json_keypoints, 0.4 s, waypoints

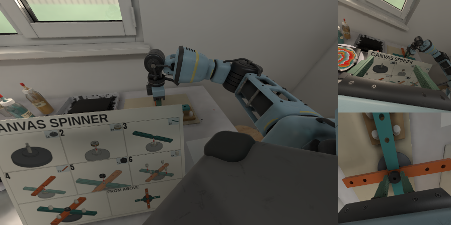R 540 -312 84, 0 0 -100, -85 53 0, 31. L 431 126 351, 57 -72 -39, -71 -68 21, 110. Base. Head -43 43. Camera 200 -57 431, 53 -51 -68, -69 -73 0
{"right": {"points": [540.5, -311.4, 204.1, 562.0, -325.1, 84.1, 518.9, -298.0, 84.1]}, "left": {"points": [362.3, 211.6, 398.4, 385.4, 81.5, 364.5, 477.1, 169.6, 337.7]}, "base": [0.0, 0.0, 0.000], "head": [-0.759, 0.744]}

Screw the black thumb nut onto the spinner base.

{"right": {"points": [541.5, -311.3, 202.3, 567.0, -327.3, 82.1, 514.7, -294.4, 82.5]}, "left": {"points": [363.0, 211.6, 398.3, 386.1, 81.5, 364.4, 477.7, 169.7, 337.4]}, "base": [-0.1, 0.0, 0.000]}
